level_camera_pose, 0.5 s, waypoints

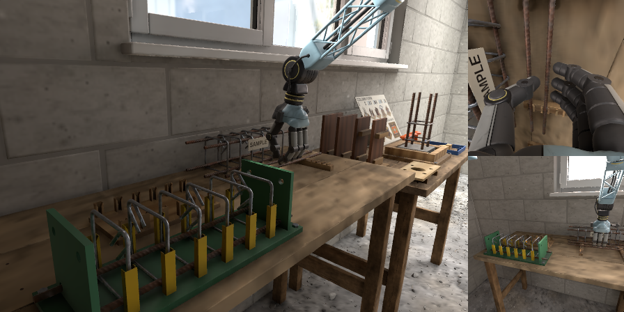R 166 265 1040, -12 98 12, 70 17 -69, 20, tips 0 -23 176, 30 20 178, 0 20 178, -30 20 178. Camera 318, 0 25 97, 100 -2 0
R541566510488598512570517431020t500500500i500500500m500500500r500500500

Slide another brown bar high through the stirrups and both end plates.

R545574514488598512570517431009t500505500i500495500m500494500r500496500
